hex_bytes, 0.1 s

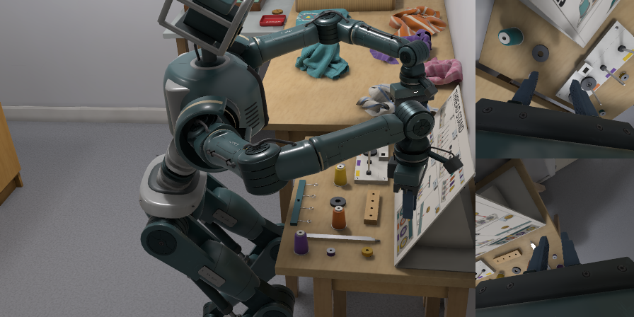R 282 817 1100, 1 100 0, -41 1 -91, 22. L 404 905 1621, 0 100 0, -99 0 -14, 55. Base. Camera 1021, -5 52 86, 100 9 0

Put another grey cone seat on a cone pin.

800800800800800800CD18247798BD7FF7F8895805800800800
